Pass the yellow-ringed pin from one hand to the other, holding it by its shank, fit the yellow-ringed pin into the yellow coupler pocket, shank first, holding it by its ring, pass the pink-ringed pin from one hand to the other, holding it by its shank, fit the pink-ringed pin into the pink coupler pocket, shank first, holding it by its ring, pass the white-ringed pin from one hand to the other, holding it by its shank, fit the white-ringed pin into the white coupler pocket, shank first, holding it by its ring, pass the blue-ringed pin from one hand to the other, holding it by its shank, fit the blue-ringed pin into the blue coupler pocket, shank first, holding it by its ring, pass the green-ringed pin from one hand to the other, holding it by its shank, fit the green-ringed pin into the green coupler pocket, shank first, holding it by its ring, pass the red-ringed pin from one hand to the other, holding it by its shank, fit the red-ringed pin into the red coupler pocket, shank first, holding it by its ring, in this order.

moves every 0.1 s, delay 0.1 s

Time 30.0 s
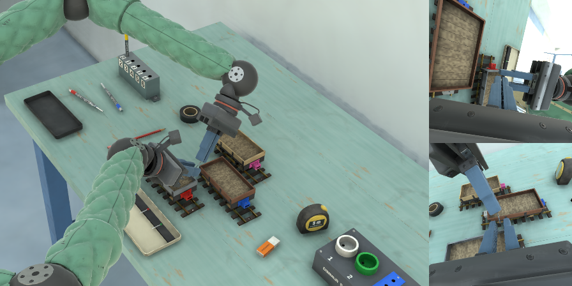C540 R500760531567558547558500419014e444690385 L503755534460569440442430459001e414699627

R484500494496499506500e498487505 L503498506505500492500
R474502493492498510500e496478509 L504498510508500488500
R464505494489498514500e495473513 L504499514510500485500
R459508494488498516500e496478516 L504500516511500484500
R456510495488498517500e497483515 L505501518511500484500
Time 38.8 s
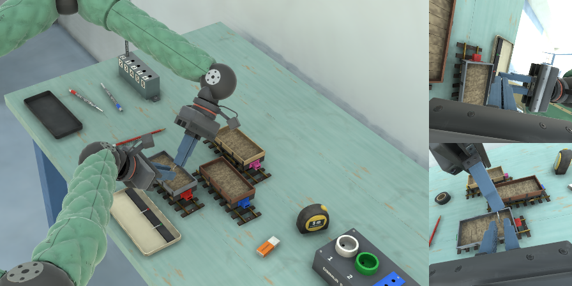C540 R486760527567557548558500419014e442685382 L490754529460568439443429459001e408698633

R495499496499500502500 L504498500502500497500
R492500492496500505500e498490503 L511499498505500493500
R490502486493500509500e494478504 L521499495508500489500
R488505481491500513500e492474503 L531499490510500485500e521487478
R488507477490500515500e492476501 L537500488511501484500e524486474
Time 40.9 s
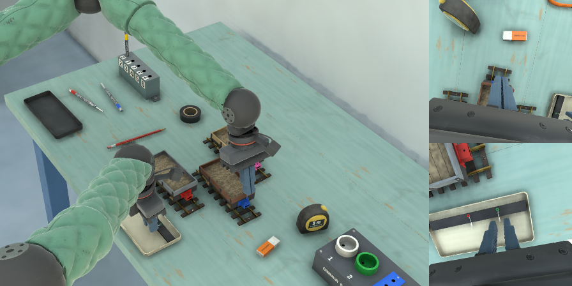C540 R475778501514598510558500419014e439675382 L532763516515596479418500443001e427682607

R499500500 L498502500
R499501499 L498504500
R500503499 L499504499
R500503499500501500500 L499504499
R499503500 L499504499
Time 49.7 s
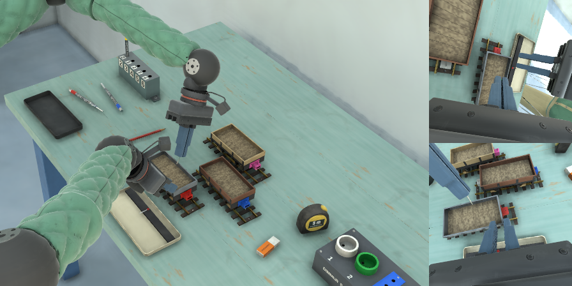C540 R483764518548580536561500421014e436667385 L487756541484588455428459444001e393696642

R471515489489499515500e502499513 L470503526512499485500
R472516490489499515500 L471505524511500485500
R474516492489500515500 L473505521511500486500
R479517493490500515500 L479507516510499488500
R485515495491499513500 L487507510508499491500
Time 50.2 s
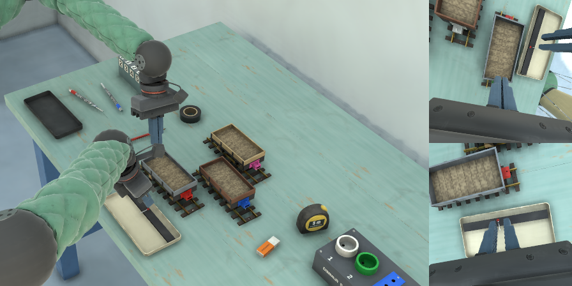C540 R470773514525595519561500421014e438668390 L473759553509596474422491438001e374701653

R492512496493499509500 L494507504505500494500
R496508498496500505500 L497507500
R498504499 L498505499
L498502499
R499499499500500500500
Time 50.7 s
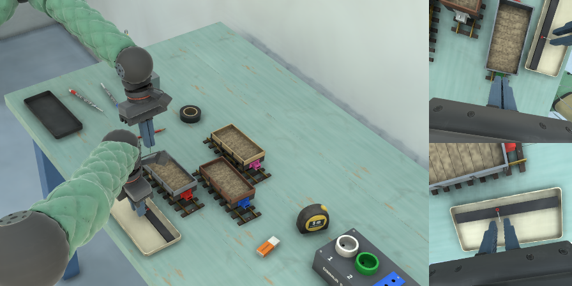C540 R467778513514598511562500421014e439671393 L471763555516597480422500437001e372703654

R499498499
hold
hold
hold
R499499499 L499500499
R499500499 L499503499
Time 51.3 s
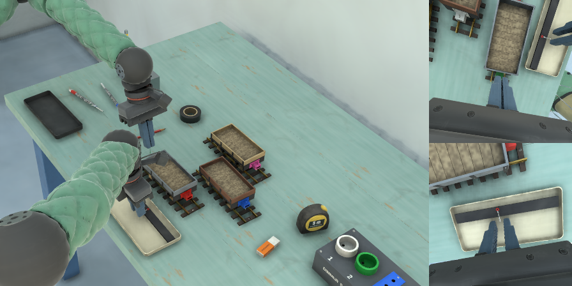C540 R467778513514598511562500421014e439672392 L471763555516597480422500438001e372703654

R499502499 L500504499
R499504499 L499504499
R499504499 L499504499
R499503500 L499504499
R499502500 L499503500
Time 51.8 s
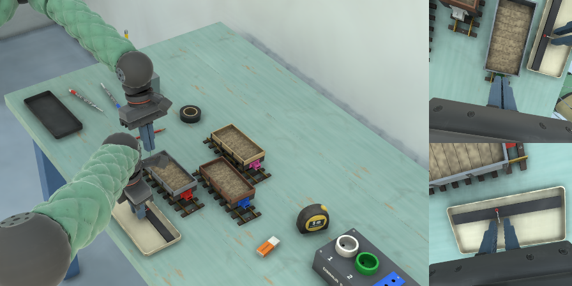C540 R467780512514598511562500421014e440673393 L471766555516597480422500438001e372704654

R499502499 L499502500
L498502499
R499500499 L499502499
L499503499
R499499500500500500486 L499503499
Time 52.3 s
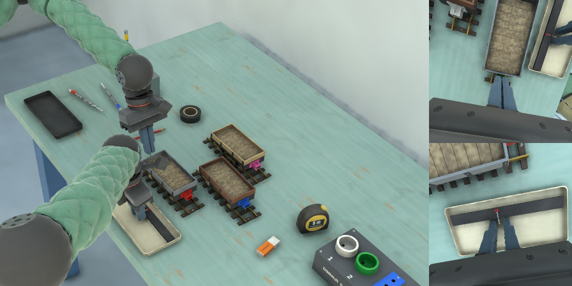C540 R467782512514598511562500421014e440673393 L471768555516597480422500438001e372705654

L499504499
R499498499 L499504499
L499504500
L499504499
L499504499e505499498
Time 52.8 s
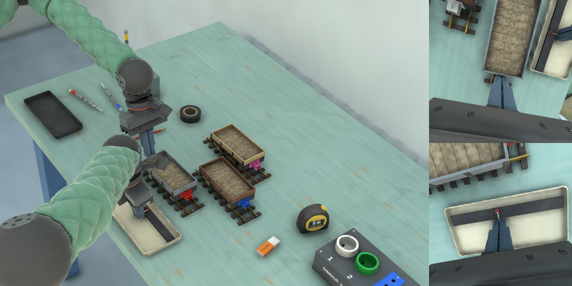C540 R467782512513599511562500421001e440673393 L471771555516597480422500438001e372705654

L499504499e505498498
Le504497498
L499500500
hold
hold
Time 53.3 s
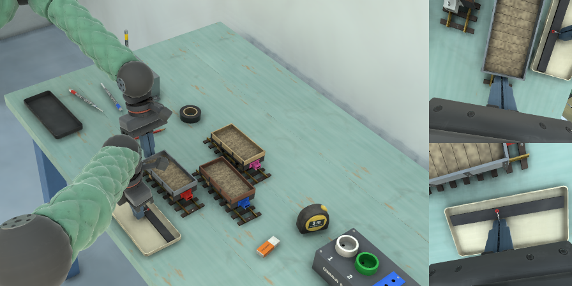C540 R467781512514598511562500421001e440674393 L471773555516597480422500438001e372705653

hold
hold
hold
R498498500
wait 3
L499499499500500500513
hold
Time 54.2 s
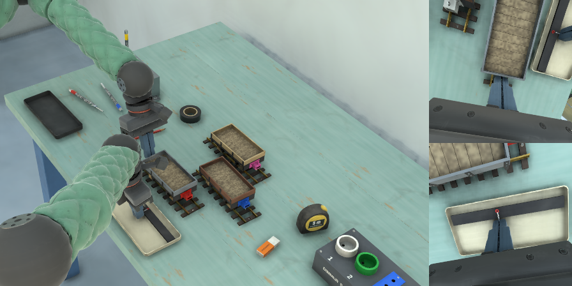C540 R467781513513599511562500421001e440674393 L471773555516597480422500438001e372705654

hold
hold
R499496499500500499500 L499493500
R499492500501500498500 L498483500
R500486501504500495500 L499478499498500502500
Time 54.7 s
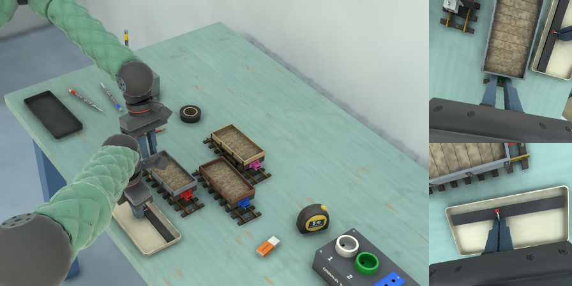C540 R467781513514598511562500421001e440673393 L471772555516597479422499438014e372705654

R503481503507500491500e496489497 L502479496495500506500
R506478507509501488500 L507482492493500511500
R509479512510501487500 L513482489491501513500
R512481515511500486500 L517481485489501515500
R515482517511500485500 L519480483489501515500
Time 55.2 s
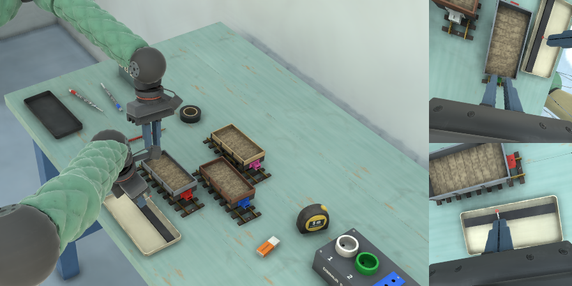C540 R470772517531592524561500421001e437665391 L475762552501595468423480439014e380700650

R515483517510500485500 L519481481489500514500
R515484518511500485500 L520481479489500514500
R515485518511500486500e506513505 L519483479489501515500e537492476
R515486518511500486500 L519484478489501515500
R514486516510501486500 L516488480489500514500
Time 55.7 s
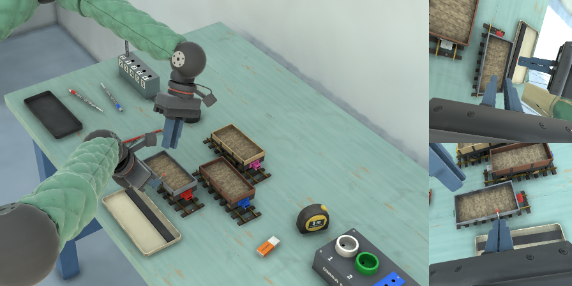C540 R478765526552576540561500421001e438667391 L485753543477584450432450447014e396696640

R512487514510501486500 L512492481490500513500
R509490510508500489500 L506496485492500511500
R506492506506500492500e507520499 L501499489494500508500
R503494502504500495500e505514501 L498500495496500505500
L497499498
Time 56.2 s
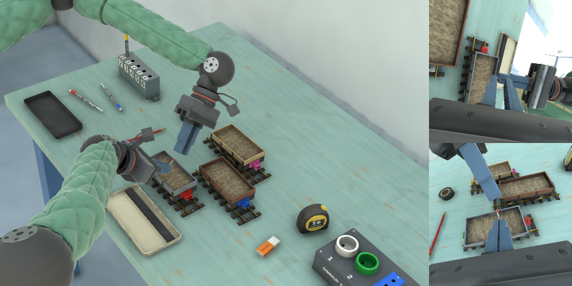C540 R484760532564559549560500420001e441677389 L490752535462569439443430456014e404698635

R499498499
hold
hold
L497502497
L494504495
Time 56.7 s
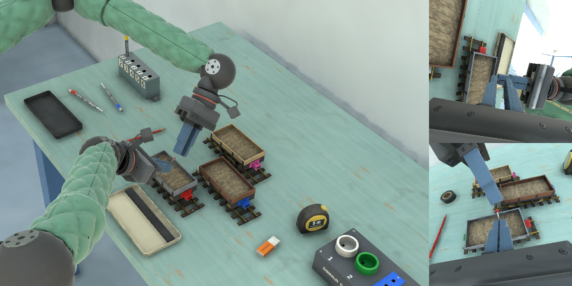C540 R484760532565558550561500420001e441677389 L490752535461568438444429457014e404698635

L493505495
L494503496
L496501498
hold
hold
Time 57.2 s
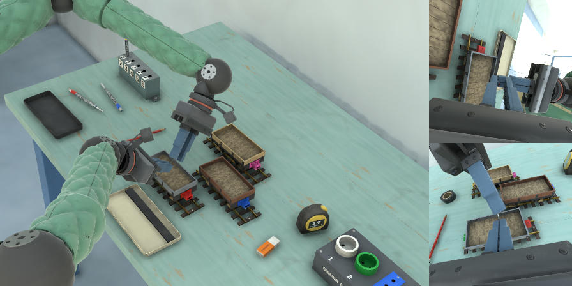C540 R484760532565558550561500420001e441677389 L488754534461568438444429457014e403699636

L499498499500500500486
hold
hold
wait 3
R499498499500500499513
hold
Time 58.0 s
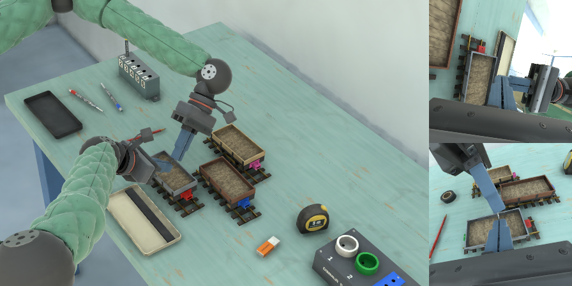C540 R484760532565557550561500420001e441677389 L488754534461568438444429457001e403699636

hold
hold
R497499499 L500499499501500499500
R495499497500500501500 L502499500503500496500
R490498493 L505498498505500492500e506494494
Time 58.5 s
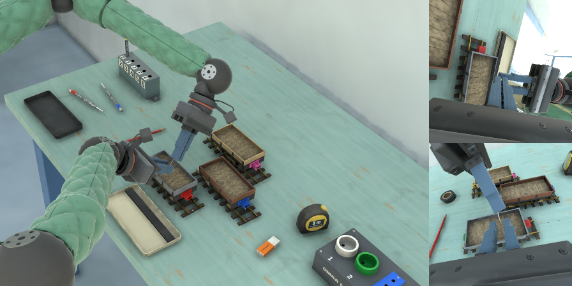C540 R483760532565558549561500420014e441677389 L489755534463570439442431456001e403699636

R485495489 L506498494508499488500e506489493
R480493486500500500540 L507499489511499486500e507486491
R478491485500500500540 L508500487512499485500e508486490
R478491485500500500540 L508502486512500484500e509486489
R479490486500500500540 L508502486511500484500
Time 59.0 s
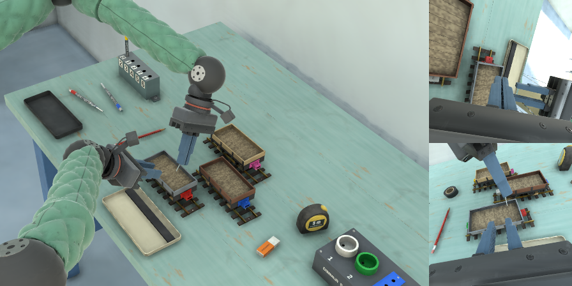C540 R475757525565558549561500420041e439675382 L493755529482586453430455445001e405691633

R481491488e497496492 L507503485511499484500
R483492489e497496493 L506505486512499484500
R484493490e497496494 L505505487512499484500
R486493491e498499494 L504506488511500485500
R489494492e498499495 L503505491509500487500
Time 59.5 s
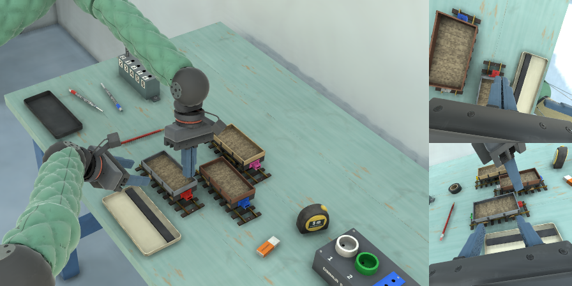C540 R466754520565558550561500420059e436671377 L497759523507596472422487438001e407683629

R492495494e499499497 L501505495507500490500
R493496496e500500498 L500505498505499494500
R495496497e501503499 L499507499
R497498498e501503500 L499507499501500499500
hold
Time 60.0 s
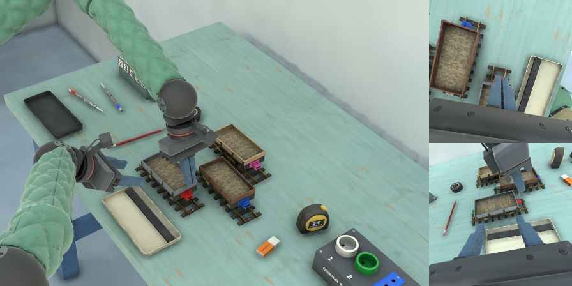C540 R464752518565558549560500420059e435670375 L497763521516597480422500437001e409681627

hold
R498498499
hold
hold
hold
L498500500
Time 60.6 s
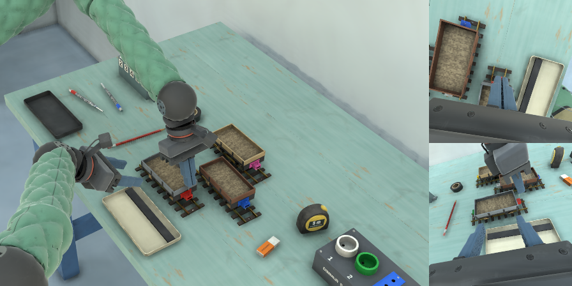C540 R464752518565558549560500420059e435669375 L497763521516597480422500438001e409681627

L498502500
L498504499
L498504499
L499504499
L499504499
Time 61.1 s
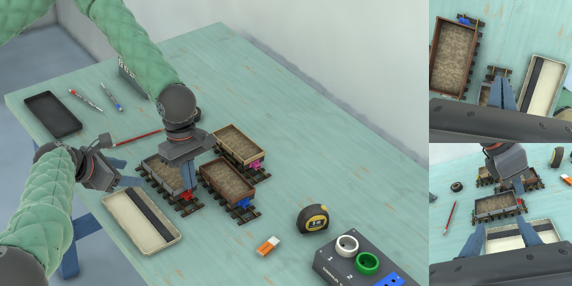C540 R464752518565558549560500420059e435669376 L497765522516597480422500438001e409682627

L499503499
L498503499
L499502499
L499502499
L499503500
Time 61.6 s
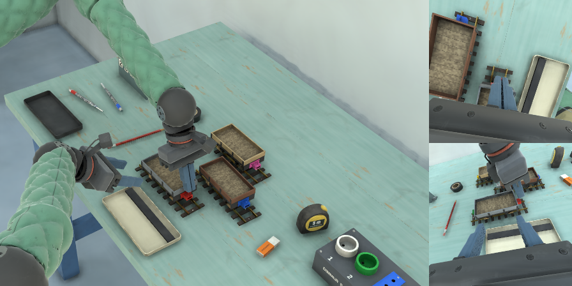C540 R464752518565558549560500420059e435669376 L497767521516597480422500438001e409683627

L498504500
L499504500
L499504499
L499504499
L499504499
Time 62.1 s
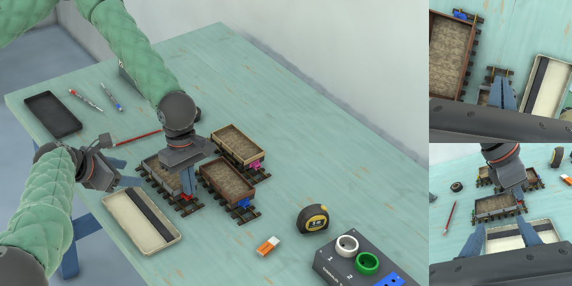C540 R464752518565558549560500420059e435669375 L497771522516597480422500438001e410685627

L499504499
L499504499e505501496
L498502499
hold
hold
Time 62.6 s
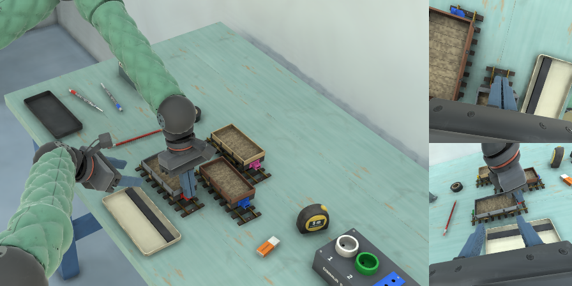C540 R464752518565558549560500420059e435669375 L497772522516597480422500438001e410685626

L499499499500500500513
hold
hold
L498499499
L498497499
L499487499
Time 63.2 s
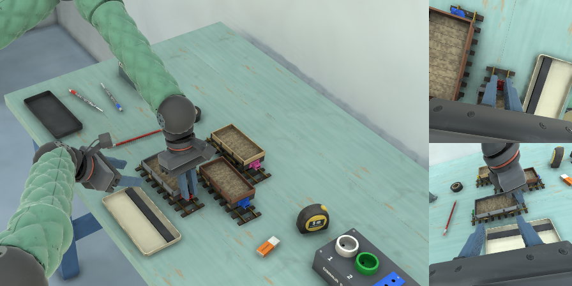C540 R464752518565558549560500420059e435670375 L497772522516597480422500438014e410685626

L500474498500500500540
L501462497500500500540e500490496
L501458496500500500525e500487495
L502461495e502489494
L502468495e503491494
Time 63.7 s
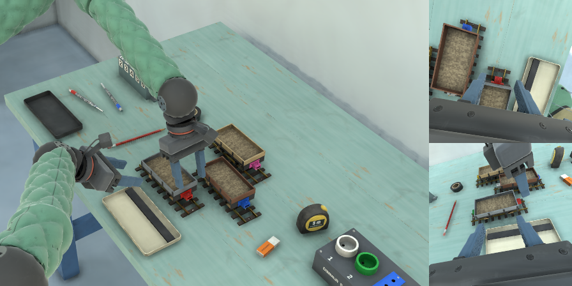C540 R464752518565558549560500420059e435669375 L498756520516597479422500438059e408679626

L501479497
L500486498
L499493498
L499496498
hold
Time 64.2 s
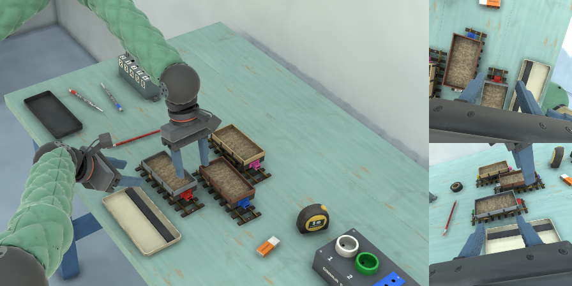C540 R464752518565558549560500420059e435669376 L499750520516597479422500438060e408677625

hold
hold
hold
hold
hold
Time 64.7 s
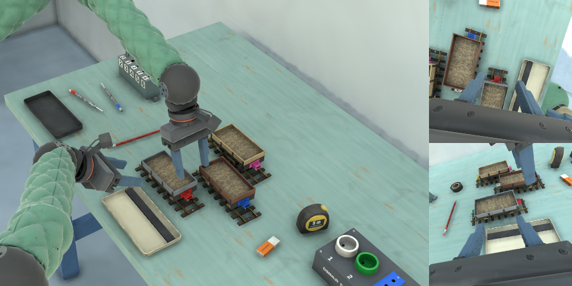C540 R464752518565558549560500420059e435669376 L499750520516597479422500438060e408677625

hold
hold
hold
hold
hold
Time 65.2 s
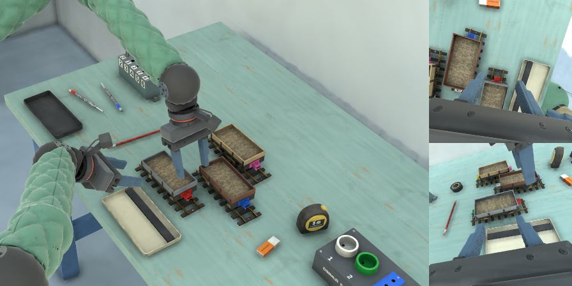C540 R464752518565558549560500420059e435669376 L499750520516597479422500438060e408677625

done
